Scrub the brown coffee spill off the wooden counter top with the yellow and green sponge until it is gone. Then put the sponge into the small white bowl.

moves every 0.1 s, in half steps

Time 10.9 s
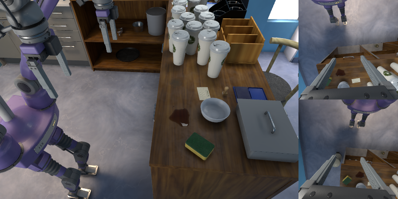C547 R437587348500600500512500599080e359580351 L462598416500600500512500599080e380586432

hold
R500492500e498492500 L500492500e498490500
R502476500e492470500 L502476500e490466502
R504462499500500498500e477446500 L504460499500500498500e477438506
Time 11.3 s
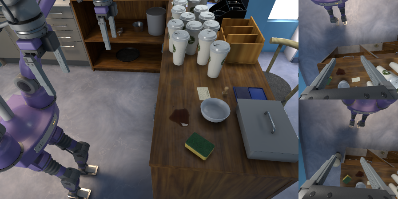C547 R437583348501600500512500599080e360578351 L462594416500600500512500599080e380583432

R504462499e465434501 L506460499e465424509
R500474500e467446500 L502476500e467436508
R498492500500500502500e482472501 L496494501500500502500e477466506
R496504501 L494504501
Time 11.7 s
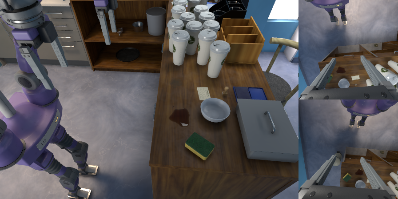C547 R438579348500600500512500599080e353567351 L462590416500600500512500599080e374570434

hold
R496496501
hold
L506502499
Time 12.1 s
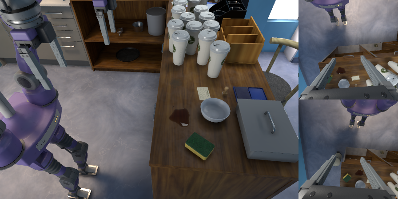C547 R437579348500600500512500599080e353568351 L462590416500600500512500599080e374571434

L517512487497504497500
L530526472492508492500
L548542455488514486500
L564554443485516481500
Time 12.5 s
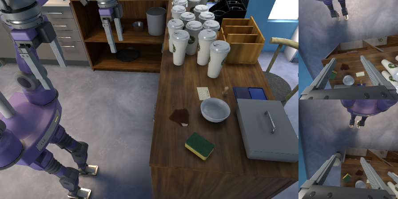C547 R437579348500600500512500599080e353567351 L470597409507599493520505598080e374571433

L573560436484518479500
L573560436484518479500
L571558437484518477500
L571556437485518475500
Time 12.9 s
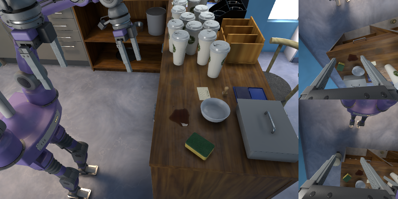C547 R437579348500600500512500599080e353567351 L486610395522596480534512593080e374571433

L571558439486518477500
L571558439486516477500
L571558437487516474500
L571558437489516474500
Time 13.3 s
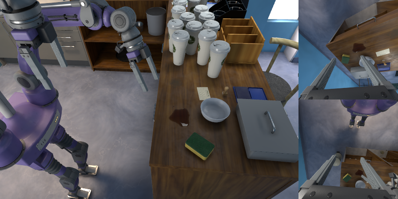C547 R437579348500600500512500599080e353567351 L501623381535588467548513587080e379573430

L571556437489516474500
L571556439489516474500
L571556439489514474500
L569556439489514474500
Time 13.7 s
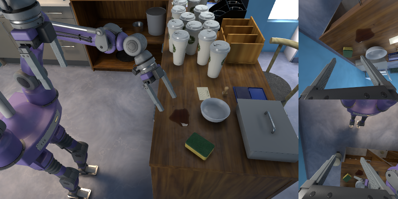C547 R437579348500600500512500599080e353567351 L517636367547577456560509580080e387578427

L569556439491514471500
L567554440493512471500
L556544451494510477500
L541532465496508483500
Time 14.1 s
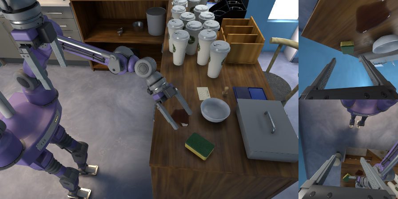C547 R437579348500600500512500599080e353567351 L530646356556564448568501574080e398587422

L520516483
L505504495
hold
hold
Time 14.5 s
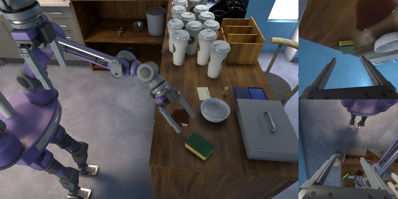C547 R437579348500600500512500599080e353567351 L532648354557563447568500573080e400589421

L510512489
L519524479504498501500
L529536468507498502500
L534542463507498504500
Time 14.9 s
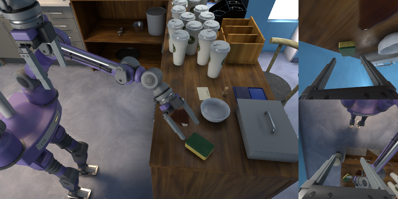C547 R437579348500600500512500599080e353567351 L537654349556565449568498573080e404595418

L531540467505498503500
L526532473
L524526480502498500500
L522526482
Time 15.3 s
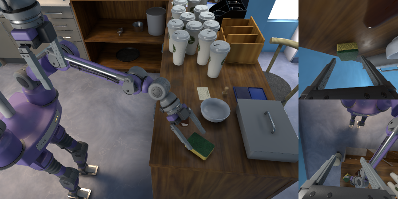C547 R437579348500600500512500599080e353567351 L542661343556567452567497574080e411605413

L520524482500500500500
L516522483
L510512491
L503502497
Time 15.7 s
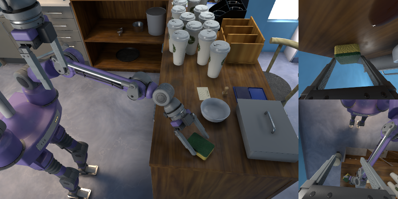C547 R437579348500600500512500599080e353567351 L546664341556567451567497574080e414613411

hold
L500500500500500500460
hold
hold
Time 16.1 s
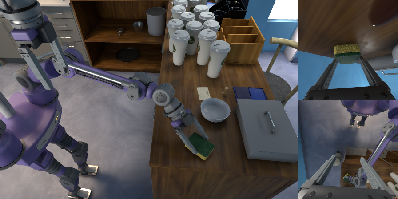C547 R437579348500600500512500599080e353567351 L546664341556567451567497574061e415613411

hold
hold
hold
hold
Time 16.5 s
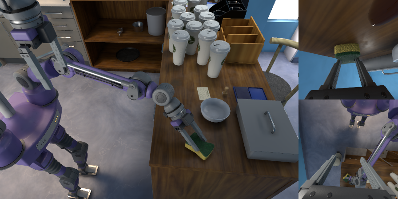C547 R437579348500600500512500599080e353567351 L545664341556567451567497574042e414613411

hold
L496484516
L488464534
L480452559
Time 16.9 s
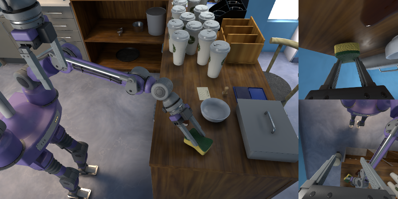C547 R437579348500600500512500599080e353568351 L544659346556567451567498574042e413608413

L472452579
L468468593
L465486600
L465502600
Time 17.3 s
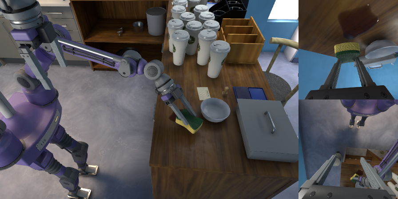C547 R437579348500600500512500599080e353567351 L537653366557567451567497574042e404593423

L466512595
L474516577
L483516554
L490512527
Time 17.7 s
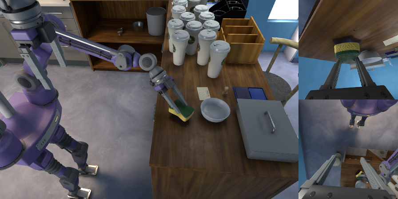C547 R437579348500600500512500599080e353567351 L531657381556567451567498574042e399586429

hold
hold
hold
hold
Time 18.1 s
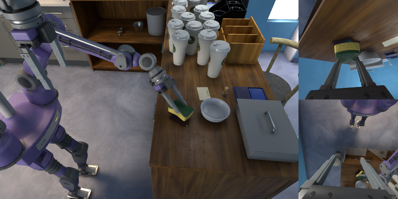C547 R437579348500600500512500599080e353567351 L531657381556567451567497574042e398586430

L500518500
L500536500
L502540500
L504536501
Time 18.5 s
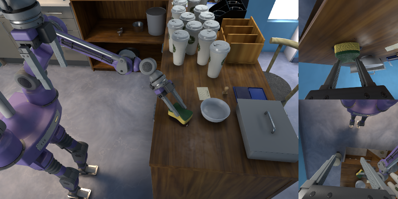C547 R437579348500600500512500599080e353567351 L532664381556567451567497574042e400588429

L516522500
L528510497
L516506473
L492506451
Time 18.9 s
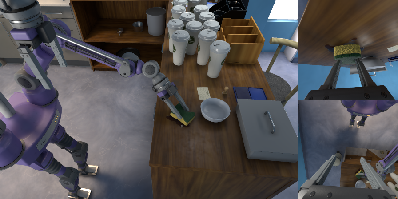C547 R437579349500600500512500599080e353567351 L534665378556567451567497574042e403591428

L462504454
L438504476
L437502512
L451502541
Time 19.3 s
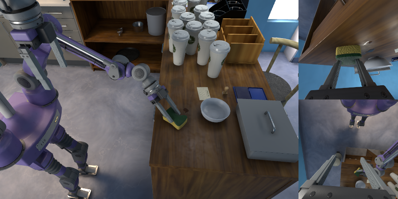C547 R437579348500600500512500599080e353567351 L523665376557566451567497574042e396585428

L480504561
L507504570
L533502566
L551502555
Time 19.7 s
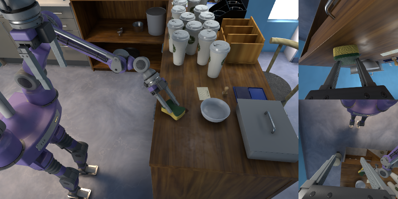C547 R437579348501600500512500599080e353567351 L526665389556566451567498574042e396584432

L567504535
L569504513
L550504487
L525504467
